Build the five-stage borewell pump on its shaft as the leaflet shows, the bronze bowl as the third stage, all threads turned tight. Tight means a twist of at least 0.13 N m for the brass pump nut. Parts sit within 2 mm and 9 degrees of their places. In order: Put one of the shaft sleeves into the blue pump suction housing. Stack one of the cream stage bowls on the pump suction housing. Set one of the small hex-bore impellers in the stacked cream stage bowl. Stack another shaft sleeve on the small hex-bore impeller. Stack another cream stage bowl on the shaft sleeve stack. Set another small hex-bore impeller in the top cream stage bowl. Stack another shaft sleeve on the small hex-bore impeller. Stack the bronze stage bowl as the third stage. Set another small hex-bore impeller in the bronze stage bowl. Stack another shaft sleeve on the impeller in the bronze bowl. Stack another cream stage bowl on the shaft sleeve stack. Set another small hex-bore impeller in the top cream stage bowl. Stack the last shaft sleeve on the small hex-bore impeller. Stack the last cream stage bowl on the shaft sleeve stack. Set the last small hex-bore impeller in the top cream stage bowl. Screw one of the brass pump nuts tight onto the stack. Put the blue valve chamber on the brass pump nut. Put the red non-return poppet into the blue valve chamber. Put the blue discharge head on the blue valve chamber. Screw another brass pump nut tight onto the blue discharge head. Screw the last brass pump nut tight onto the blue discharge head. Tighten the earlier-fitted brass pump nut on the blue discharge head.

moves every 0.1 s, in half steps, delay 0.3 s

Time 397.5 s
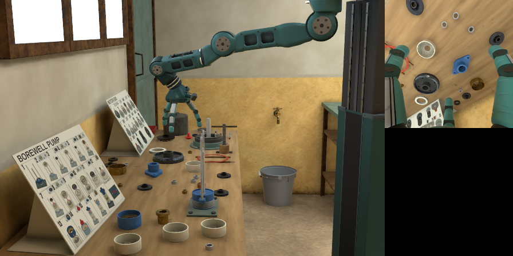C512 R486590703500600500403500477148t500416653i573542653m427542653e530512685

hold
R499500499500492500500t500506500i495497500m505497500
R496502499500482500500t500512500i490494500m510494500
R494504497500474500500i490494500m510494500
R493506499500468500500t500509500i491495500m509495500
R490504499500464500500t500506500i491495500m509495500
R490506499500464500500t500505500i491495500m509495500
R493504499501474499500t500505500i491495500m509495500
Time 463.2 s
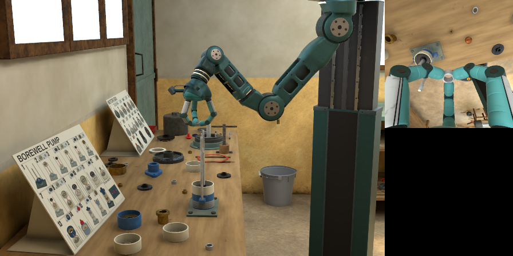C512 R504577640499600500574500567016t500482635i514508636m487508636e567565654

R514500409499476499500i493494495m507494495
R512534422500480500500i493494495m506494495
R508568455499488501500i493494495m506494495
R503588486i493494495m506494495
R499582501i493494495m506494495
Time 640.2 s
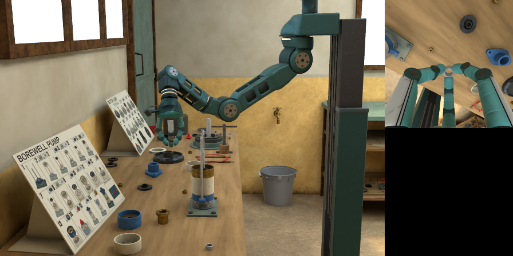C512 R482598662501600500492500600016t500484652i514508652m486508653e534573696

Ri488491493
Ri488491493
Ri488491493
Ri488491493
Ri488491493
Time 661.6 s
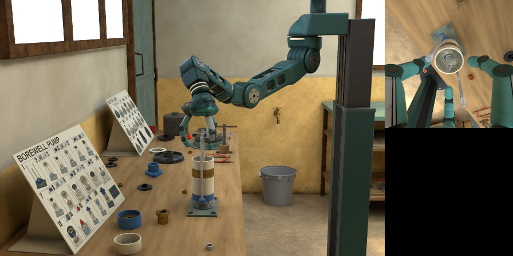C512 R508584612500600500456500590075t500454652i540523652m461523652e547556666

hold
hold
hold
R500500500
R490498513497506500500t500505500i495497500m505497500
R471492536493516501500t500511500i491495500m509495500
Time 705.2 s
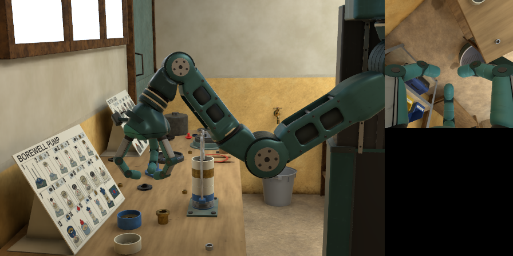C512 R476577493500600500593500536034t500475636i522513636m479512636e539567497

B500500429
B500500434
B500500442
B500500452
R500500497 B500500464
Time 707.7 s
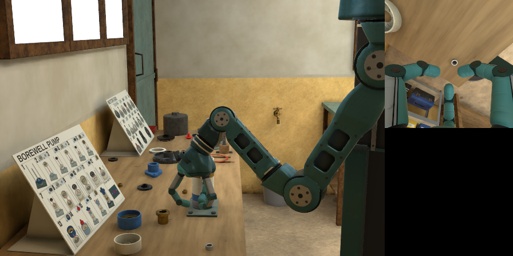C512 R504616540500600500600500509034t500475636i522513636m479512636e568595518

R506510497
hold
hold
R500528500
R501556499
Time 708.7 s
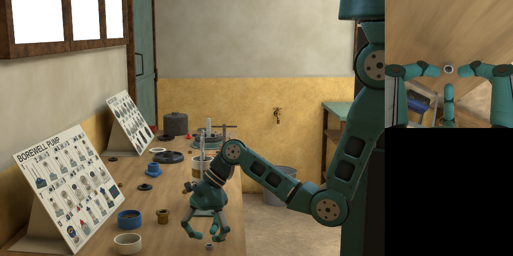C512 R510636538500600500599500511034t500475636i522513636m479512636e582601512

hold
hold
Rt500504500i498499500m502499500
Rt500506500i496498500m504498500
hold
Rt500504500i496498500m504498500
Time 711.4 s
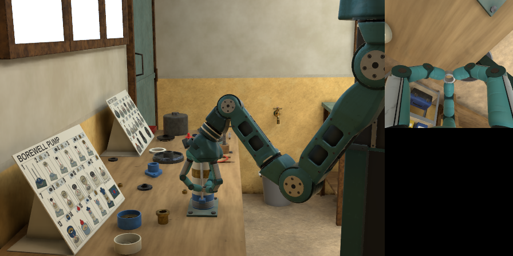C512 R508606557500600500600500507016t500484635i515508635m486508635e566591528

R498422576500506500500
R498424576
R499430581503504500500
R499438586503506500500
R501452593500508500500
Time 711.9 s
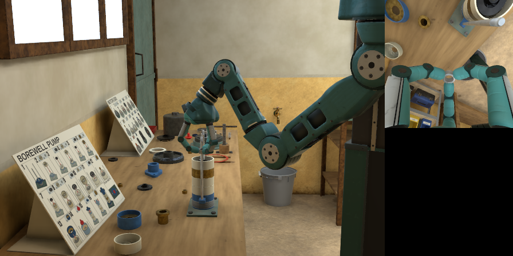C512 R507584578500600500600500502016t500484635i515508635m486508635e557575547

R503466599500508500500
R505482589501506501500
R503492571
R502498538501502501500
hold
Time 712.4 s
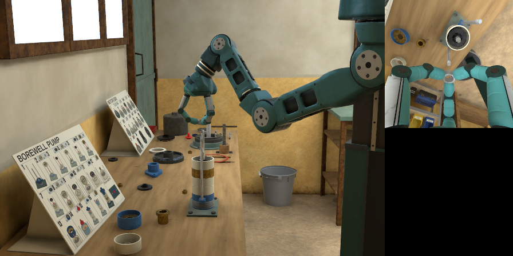C512 R507569602501600499600499496016t500484635i515508635m486508635e555554563

R500500500
hold
R500504500
R501528499501502501500
R500552497
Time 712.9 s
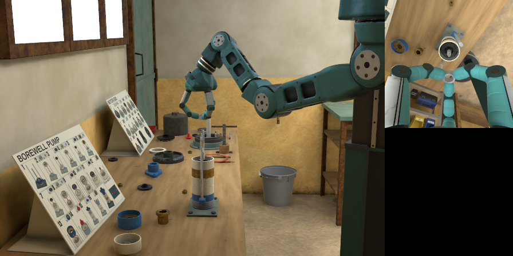C512 R508568612500600500600500494016t500484635i515508635m486508635e556548567

R500570497500502500500
R499576499
R500568500
R500552500
R503528500
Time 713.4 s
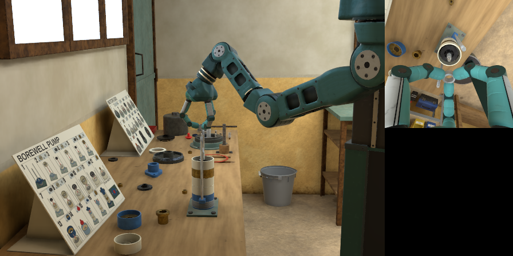C512 R508578612500600500600500493016t500484635i515508635m486508635e558555565

R501510499
hold
hold
hold
R500500500
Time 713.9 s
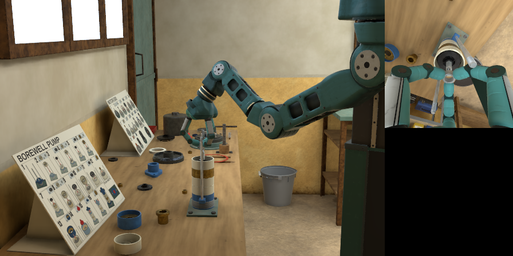C512 R508590612500600500600500492016t500484635i515508635m486508635e560561562

R501502501
R501506501
R500510500
R500510500
R500510500
R501510499
R501512499
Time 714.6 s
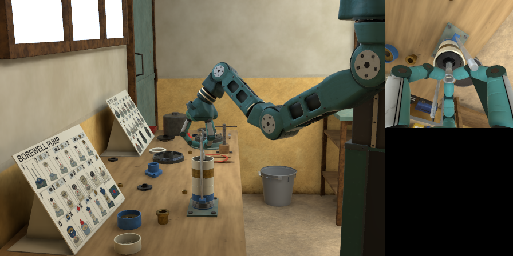C512 R508591612500600500600500492016t500484635i515508635m486508635e560561562

R500510500
R500510500
R500510500
R500510500
R500510500
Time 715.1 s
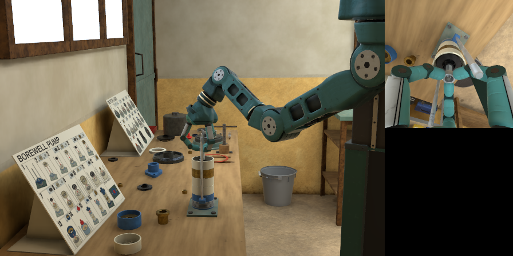C512 R508594612500600500600500492016t500484635i515508635m486508635e560563561

R500510500
R500510500
R500512500
R500512500
R500510500
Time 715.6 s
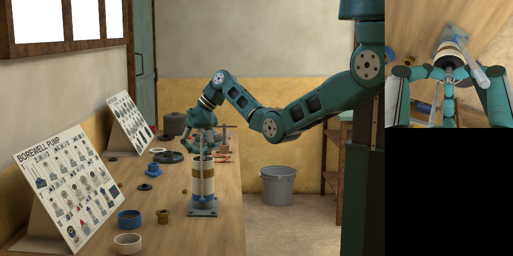C512 R508597612500600500600500492016t500484635i515508635m486508635e561564561

R500510500
R500508500
R500504500
R500502500i494495495m507495495
Ri494495495m507495495
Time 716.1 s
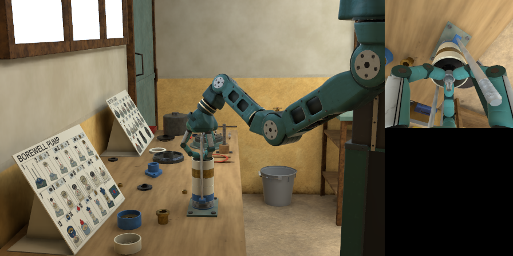C512 R508600612500600500600500492016t500484635i515508635m486508635e561565560

Ri494495495m507495495
Rt500503499i495496497m505496496
R500498500t500501500i498499499m502498499
Rt500499500i501500500m499500500
R500496500i501501500
R500490500t500498500i502501500m498501500
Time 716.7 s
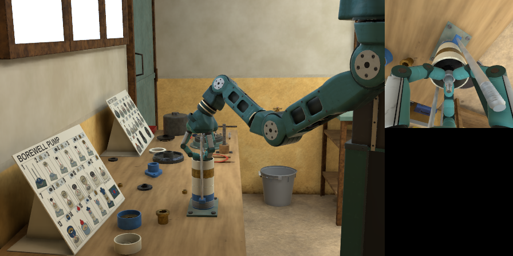C512 R508601612500600500600500492016t500484635i515508635m486508635e561565560

R500464500t500497500i502501500m498501500
R500434500t500494500i505503500m494503500
R500412500t500489501i510506500m490506500
R500400500t500486504i514508506m486508505
R499396496t500485510i513508512m484509513
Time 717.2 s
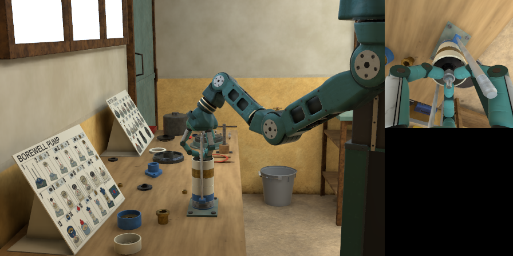C512 R508597612500600500600500492021t500481636i517510636m484509636e561564561

R493398490t500482515i513507514m484509515
R473416468499496499500t500481512i516509511m486508510
R453438445499492499500i512507506m489506505
R440462430500488500500
R436484423500488500500t500498500
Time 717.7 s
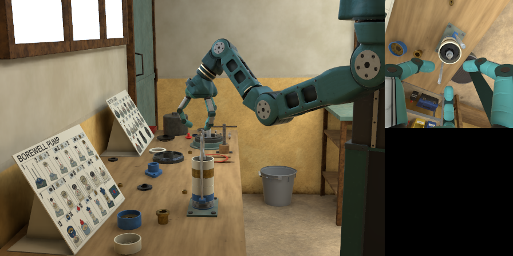C512 R507570611499600500600501492062t500461646i533519646m465520647e556551566

R439514423500488500500
R443538427500488500500
R449556430500488500500
R451564435500490500500
R453570437500490500500
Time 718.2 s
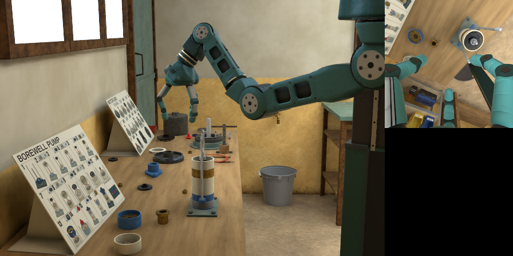C512 R492563593500600500600500502088t500448652i545526652m455526652e545548558

R456570437500492500500
R456570437499492501500
R456570437499492501500
R457570435500490500500
R457570435500490500500
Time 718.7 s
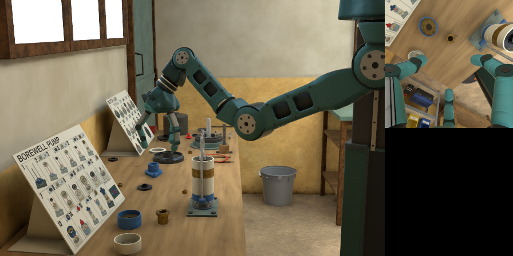C512 R478580574501600500599499512088t500448652i545526652m455526652e541559545

R457570435501492501500
R459570434501492501500
R459568434499492501500
R461566437499492501500
R467556445500494503500
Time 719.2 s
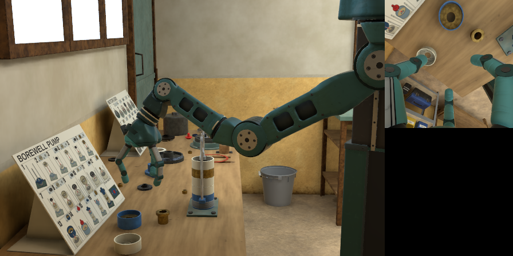C512 R466600557501600500598499521088t500448652i545526652m455526652e538566533

R476544456501496501500
R487526476
hold
hold
hold
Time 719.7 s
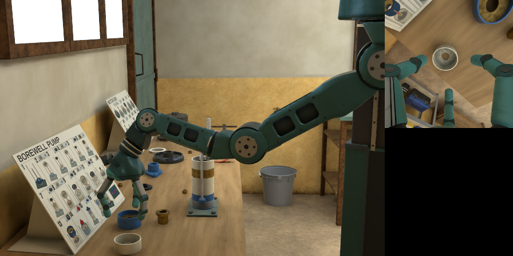C512 R457616541501600500596499527088t500448652i545526652m455526652e535567524

R500500500
hold
R500514497
R501540496
R504560496
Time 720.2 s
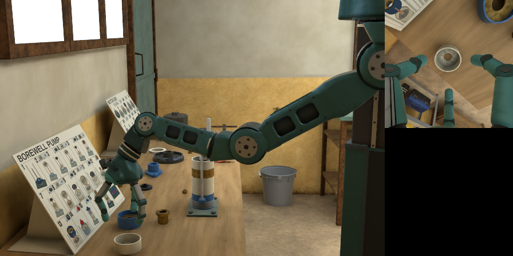C512 R456617540500600500596500527088t500448652i545526652m455526652e535567523

R503562497
R501552499
R500538500
R500524500
hold
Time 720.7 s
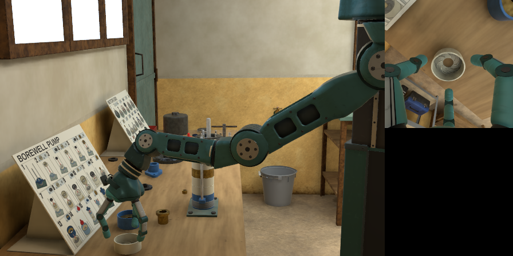C512 R456630539501600500596499527088t500448652i545526652m455526652e536568523

hold
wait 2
Rt500505500i496497500m504497500
hold
Rt500505500
Rt500505499i496498500m504498500
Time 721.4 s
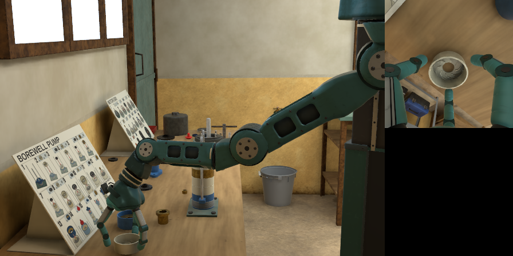C512 R456634539500600500596500527088t500448652i545526652m455526652e535567523

Rt500505498i496498499m504498499
Rt500505497i496498498m504498498
Rt500506493i496498496m505497495
Ri495497493m505497493
Rt500502501i496498500m504498500
